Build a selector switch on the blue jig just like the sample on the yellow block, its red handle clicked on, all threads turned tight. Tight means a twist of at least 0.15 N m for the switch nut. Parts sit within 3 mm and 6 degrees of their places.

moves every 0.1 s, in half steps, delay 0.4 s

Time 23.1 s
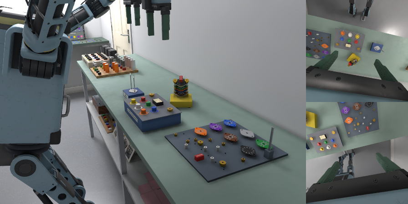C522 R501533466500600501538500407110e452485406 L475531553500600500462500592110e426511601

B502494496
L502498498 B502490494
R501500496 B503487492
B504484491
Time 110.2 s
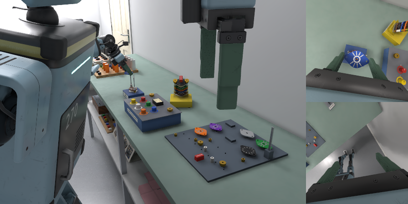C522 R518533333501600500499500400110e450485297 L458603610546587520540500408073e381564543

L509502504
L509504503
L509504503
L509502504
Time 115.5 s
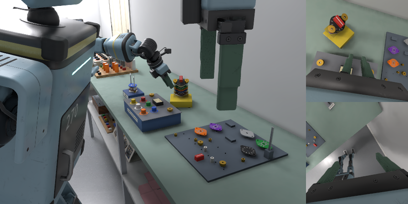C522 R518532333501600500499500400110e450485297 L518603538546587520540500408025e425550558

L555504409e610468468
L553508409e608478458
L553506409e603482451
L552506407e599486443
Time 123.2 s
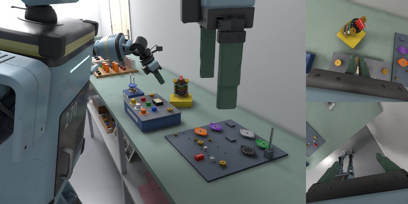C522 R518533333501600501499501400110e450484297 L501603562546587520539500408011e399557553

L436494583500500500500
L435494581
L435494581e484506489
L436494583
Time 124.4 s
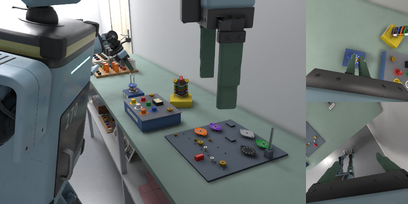C522 R518533333501600501499501400110e450485297 L459600615546587519539500408011e386561546

hold
hold
hold
hold
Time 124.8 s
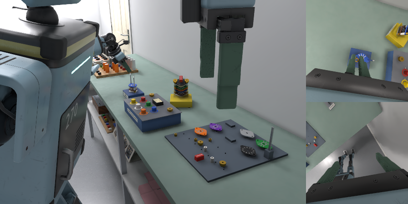C522 R518533333501600500499500400110e450485297 L458603618546587520539500408011e386562546

L504500501
L507502503
L509502503
L509502503
L507506503
L502508502
L500508502
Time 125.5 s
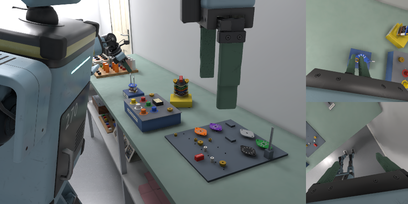C522 R518533333501600500499500400110e450485297 L459604618546587520539500408011e387562547

L500508500
L500506500
L500502500
hold
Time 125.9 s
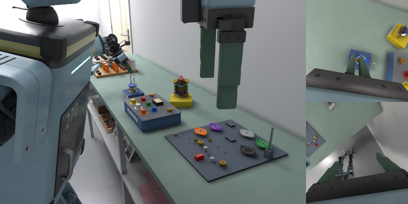C522 R518533333501600500499500400110e450485297 L460605619546587520539500408011e388562547

hold
L500518500
L500538500e501518496
L500552500e503524495
L500558500e503524493
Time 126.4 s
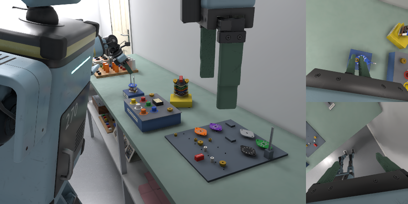C522 R518533333501600500499500400110e450485297 L460606619546587520539500408011e388562547

L500548500e503518495
L500530500500498498510e502512498
L500514500500500498509e500500500
L500504500500500500500e500496502
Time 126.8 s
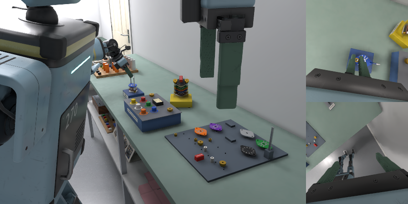C522 R518533333501600500499500400110e450485297 L460615619546587520539500408011e389566546

Le502502502
hold
hold
hold
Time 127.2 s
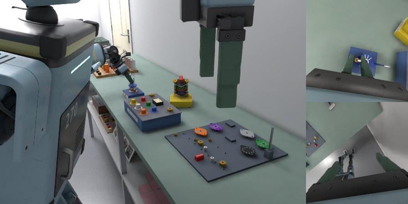C522 R518533333501600500499501400110e450485297 L460621619546586519539500408020e389567546

L491486496
L480470491
L475446488
L477426486500500500505e474478491
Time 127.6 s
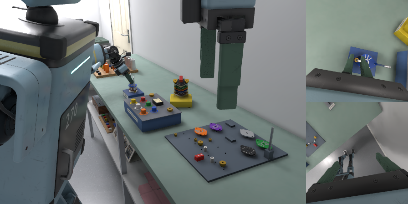C522 R518533333501600500499500400110e450485297 L460620619546587520540500408020e389568546

L496420476e483478497
L520426466498500502500e492476501
L543460445497500505500e496484501
L560492426497500505500
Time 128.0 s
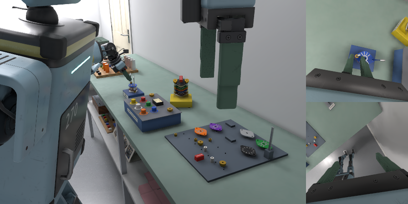C522 R518533333501600500499500400110e450484297 L456611617546586520540500408020e384564544

L567508419499502504500
L567510419497502505500e510492508
L567510419497500505500e519496513
L566510417497500505500e523492516
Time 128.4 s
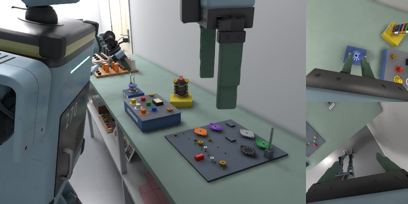C522 R518533333501600500499500400110e450485297 L462599607544588519540500408025e382560544

L564512417497500507500e532490521
L565510419497500507500e539490523
L567510419497500505500e547490526
L564510417497500505500e554488527
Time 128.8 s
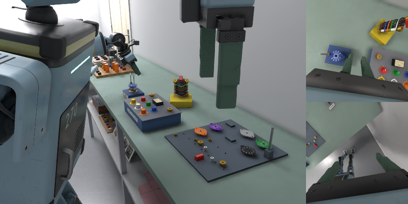C522 R518533333501600500499500400110e450485297 L476601588541590518540500408025e386558546

L564508417497500505500e562486527
L562510416497500505500e568484526
L557510412497502505500e573480523
L551508409499502504500e573482519
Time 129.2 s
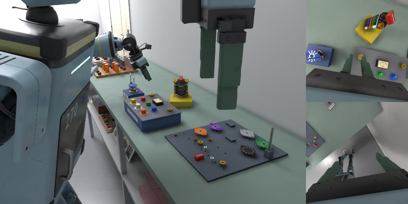C522 R518533333501600500499500400110e450484297 L491604570537592516540500408025e396556552

L544510407499500504500
L541510403497500505500
L535506400497500505500
L526510398497500507500
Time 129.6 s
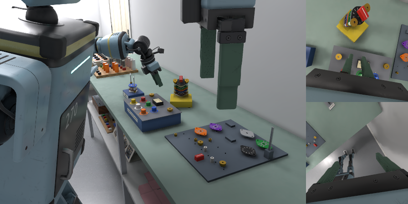C522 R518533333501600500499500400110e450485297 L504606551534593514539500408025e412552557

L522510396497500505500
L518508397497500505500e594478491
L514508396497500505500
L512512396499500504500
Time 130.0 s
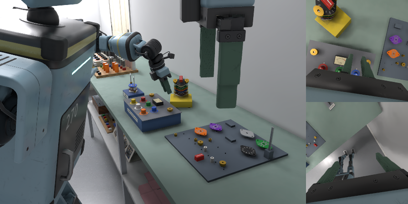C522 R518532333501600500499500400110e450485297 L512608529530595513540500408025e431548558

L509532403499500504500
L511548417497500505500e593498463
L508566444
L504574469
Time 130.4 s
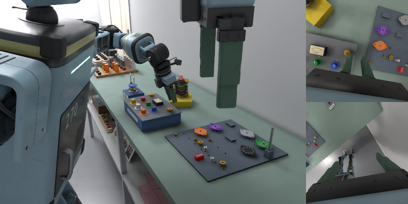C522 R518532333501600500499500400110e450484297 L515610505527596511540500408025e453544554

L500562488
L500540498
L500520500
hold
